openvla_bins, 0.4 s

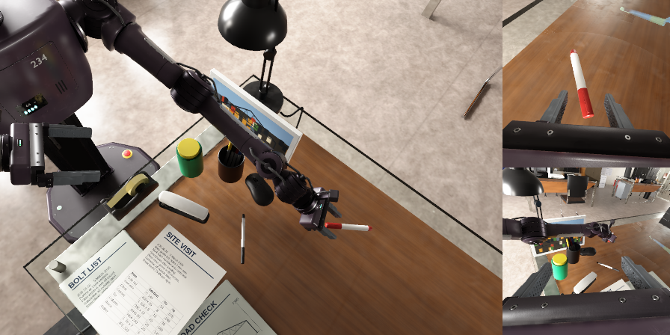R -310 -27 635, 83 -2 55, 40 71 -58, 110. L 237 165 954, 66 55 52, -33 83 -45, 57. Camera 918, 9 -45 -89

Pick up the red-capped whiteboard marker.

128 128 128 128 128 128 255 128 128 128 126 128 128 41
